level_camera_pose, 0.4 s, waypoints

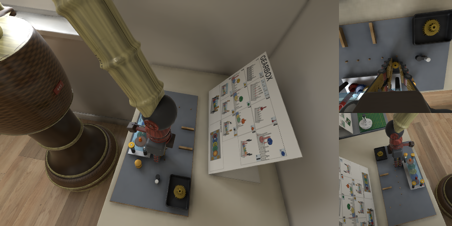R -5 572 209, 0 100 0, -23 0 -97, 20. Base. Camera 606, 5 82 57, 100 -6 0
R499643302500600500477500403020 B500500500

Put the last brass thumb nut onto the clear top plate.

R499631302500600500477500403013
